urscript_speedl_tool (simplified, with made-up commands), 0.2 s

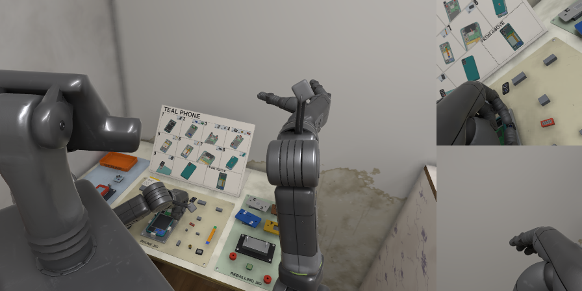R 157 223 565, -32 0 95, 94 -10 32, 96, tips 15 -12 123, 21 106 124, 4 106 125, -13 107 122, -28 104 102. L -96 784 755, 3 99 10, -32 10 -94, 0, tips 18 -36 106, 19 -57 108, 7 -45 64, -10 -41 58, -22 -41 52. Base. Camera 814, 3 54 84, 100 -5 0

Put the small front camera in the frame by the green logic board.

right: speedl(in_tool([0.000, -0.002, 0.003, 0.00, 0.00, 0.00]), a=5)
right: rq_move(0)
right: set_thumb([0.000, 0.000, 0.000])
right: set_index([0.000, 0.000, 0.000])
right: set_middle([0.000, 0.000, 0.000])
right: set_ring([0.000, 0.000, 0.000])
right: set_little([0.000, 0.000, 0.000])
left: speedl(in_tool([-0.096, -0.097, 0.030, 0.17, 0.02, 0.08]), a=5)
left: rq_move(255)
left: set_thumb([0.000, 0.000, 0.000])
left: set_index([0.000, 0.000, 0.000])
left: set_middle([0.000, 0.000, 0.000])
left: set_ring([0.000, 0.000, 0.000])
left: set_little([0.000, 0.000, 0.000])
set_base([0.000, 0.000, 0.00])
